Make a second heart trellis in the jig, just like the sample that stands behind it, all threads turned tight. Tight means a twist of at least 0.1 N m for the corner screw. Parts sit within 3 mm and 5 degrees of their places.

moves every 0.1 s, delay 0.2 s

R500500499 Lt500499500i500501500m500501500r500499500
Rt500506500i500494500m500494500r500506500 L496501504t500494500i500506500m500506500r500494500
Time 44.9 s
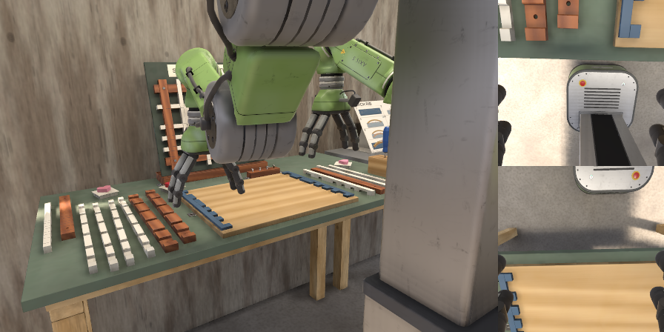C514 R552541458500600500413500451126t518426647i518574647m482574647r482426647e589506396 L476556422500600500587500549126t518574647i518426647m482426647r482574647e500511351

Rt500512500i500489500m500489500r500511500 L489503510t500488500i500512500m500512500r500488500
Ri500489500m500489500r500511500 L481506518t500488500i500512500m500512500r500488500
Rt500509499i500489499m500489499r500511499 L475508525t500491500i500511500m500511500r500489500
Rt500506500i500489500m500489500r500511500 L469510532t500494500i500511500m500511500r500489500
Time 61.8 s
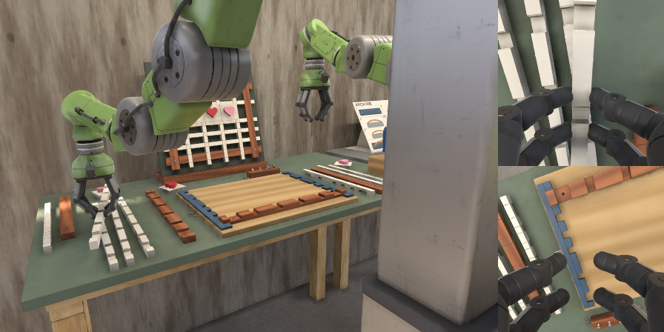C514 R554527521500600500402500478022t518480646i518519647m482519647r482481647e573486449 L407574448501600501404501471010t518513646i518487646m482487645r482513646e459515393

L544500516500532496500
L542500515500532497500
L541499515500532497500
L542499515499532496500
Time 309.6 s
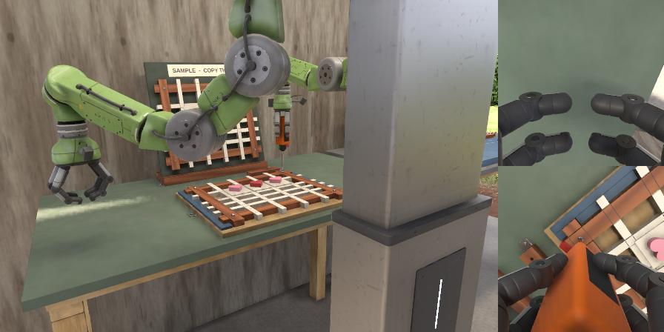C514 R533546565500600501486501401019t519482645i518518645m482518645r482482645e567494496 L404562430500600500425500433014t519515631i518485631m482485631r482515630e476522409

R501493498
hold
hold
hold
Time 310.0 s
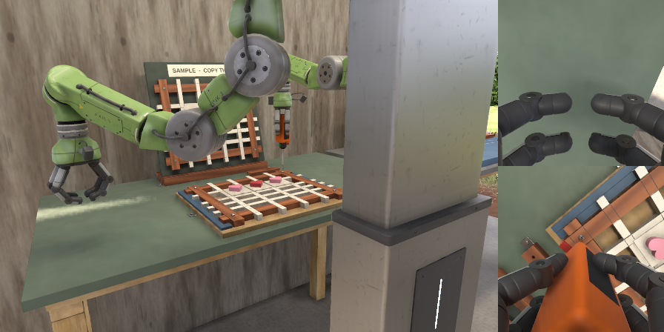C514 R533544565500600501486501401019t519482645i518518645m482518645r482482645e567493496 L404562430500600500425500433014t519515631i518485631m482485631r482515630e476522409

R501496500
R502492500
R505484499
R510479498
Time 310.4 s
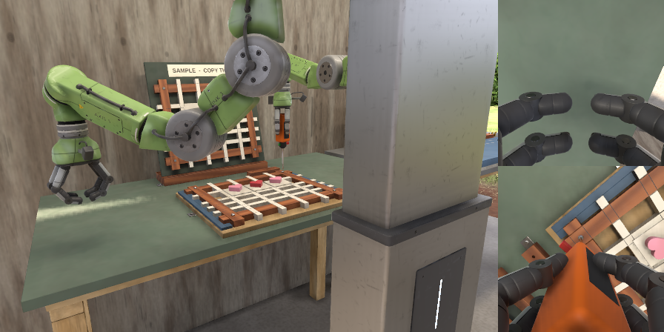C514 R533542565500600501486501401019t519482645i518518645m482518645r482482645e567492496 L404562430500600500425500433014t519515631i518485631m482485631r482515630e476522409

R523479497
R537482496500501500500
R551489495
R560494495499502500500
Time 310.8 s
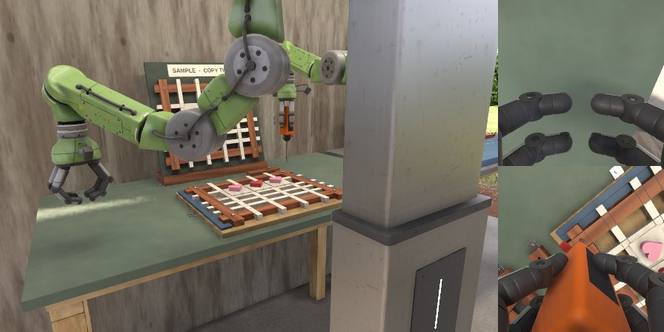C514 R539536565500600501486501401019t519482645i518518645m482518645r482482645e569490495 L404562430500600500425500433014t519515631i518485631m482485631r482515630e476522409

R566498495499502500500
R566498495499502500500
R566499495500502499500e523509492
R566499494500503499500e522509494
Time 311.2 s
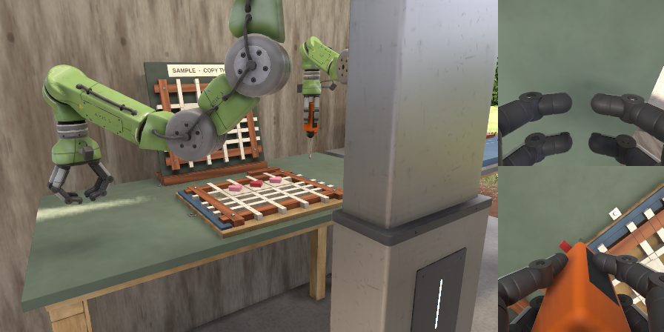C514 R563534563499600501484501401019t519482645i518518645m482518645r482482645e579490490 L405562430500600500425500433014t519515631i518485631m482485631r482515630e476522409

R566500494e521506496
R566498495500502499500e521502498
R566499494499503499500e521501500
R566499494
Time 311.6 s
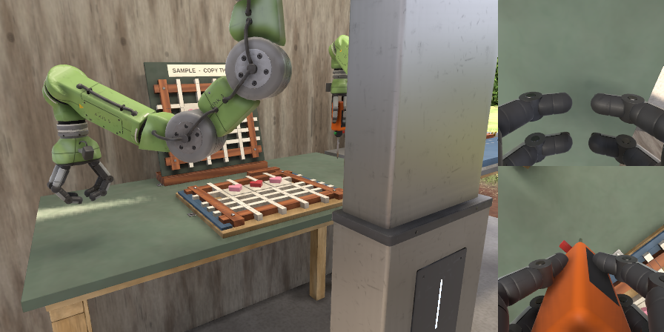C514 R593534561500600501480501402019t519482645i518518645m482518645r482482645e590493486 L405562430500600500425500433014t519515631i518485631m482485631r482515630e475523409

R566498494500502500500
R565499494500502500500
R564498494500502499500
R561499494500502499500
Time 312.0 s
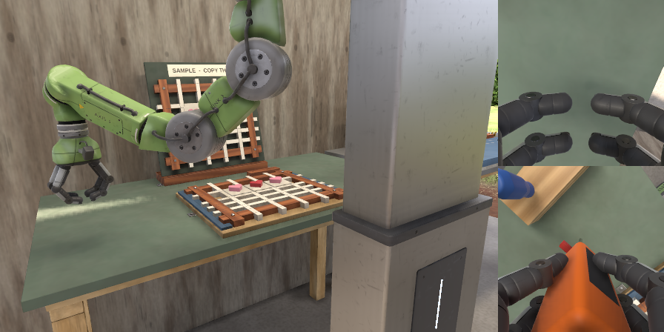C514 R616534559499600500477500403019t519482645i518518645m482518645r482482645e597492487 L405562430500600500425500433014t519515631i518485631m482485631r482515630e475523409

R554499495501502499500e522493506
R547500496e519493506
R536500496
R526501497
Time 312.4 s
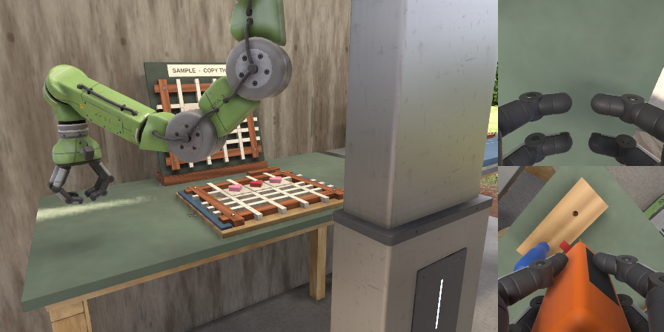C514 R640534557499600500475500403019t519482645i518518645m482518645r482482645e607490489 L405561430500600500425500433014t519515631i518485631m482485631r482515630e475522409

R513500498
hold
R499498498
hold
